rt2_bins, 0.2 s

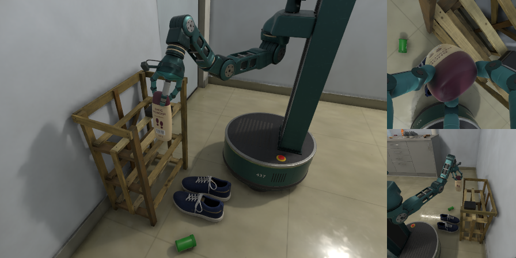R 396 539 691, 30 3 -95, 31 -95 7, 41, tips 0 -31 152, 33 19 155, -15 9 155. Camera 42 1165 1063, 29 -76 -58, -93 -36 0

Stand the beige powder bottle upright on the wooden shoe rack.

0 159 114 130 126 128 123 210 128 128 128 128 128 128 128 128 128
